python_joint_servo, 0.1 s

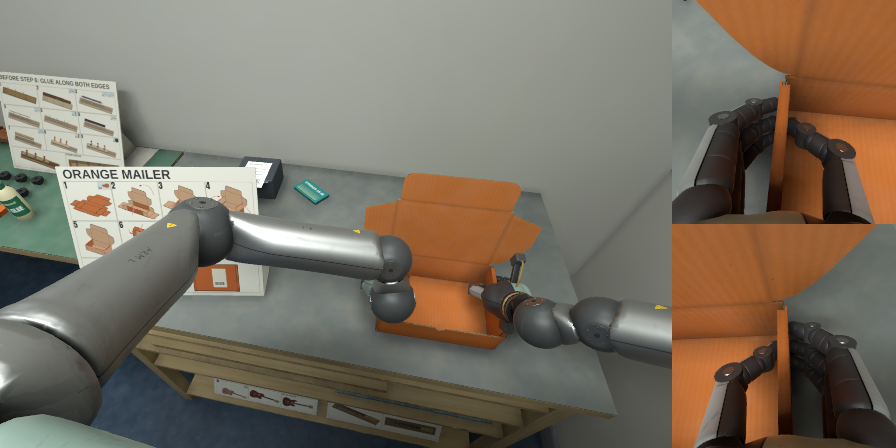R joints 82 51 -122 110 -11 -46 -155, 605 -223 37, 71 7 -70, 10 -100 0, 4, tips 0 -9 143, 23 12 146, 0 12 146, -23 12 146. L joints 67 13 -96 92 -70 -68 -104, 589 12 34, 70 8 -71, 10 -99 -2, 5, tips 0 9 141, 23 -13 146, 0 -13 146, -23 -13 146. Torso joints 808. Base. Camera 133 17 685, 66 16 -73, 24 -97 0
right.servo_j([1.423, 0.891, -2.135, 1.917, -0.199, -0.809, -2.704])
right.gripper.move(0.004)
right.move_thumb(0.000, -0.009, 0.143)
right.move_index(0.023, 0.012, 0.146)
right.move_middle(0.000, 0.012, 0.146)
right.move_ring(-0.023, 0.012, 0.146)
left.servo_j([1.164, 0.219, -1.682, 1.601, -1.216, -1.178, -1.808])
left.gripper.move(0.005)
left.move_thumb(0.000, 0.009, 0.141)
left.move_index(0.023, -0.013, 0.146)
left.move_middle(0.000, -0.013, 0.146)
left.move_ring(-0.023, -0.013, 0.146)
torso.move(0.808)
base.move(0.000, 0.000, 0.000)

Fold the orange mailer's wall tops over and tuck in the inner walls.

right.servo_j([1.419, 0.889, -2.140, 1.912, -0.185, -0.809, -2.715])
right.gripper.move(0.000)
right.move_thumb(0.000, 0.011, 0.131)
right.move_index(0.023, -0.003, 0.140)
right.move_middle(0.000, 0.001, 0.142)
right.move_ring(-0.023, 0.002, 0.142)
left.servo_j([1.169, 0.219, -1.708, 1.611, -1.186, -1.200, -1.818])
left.gripper.move(0.000)
left.move_thumb(0.000, 0.002, 0.138)
left.move_index(0.023, -0.008, 0.144)
left.move_middle(0.000, -0.007, 0.144)
left.move_ring(-0.023, -0.006, 0.143)
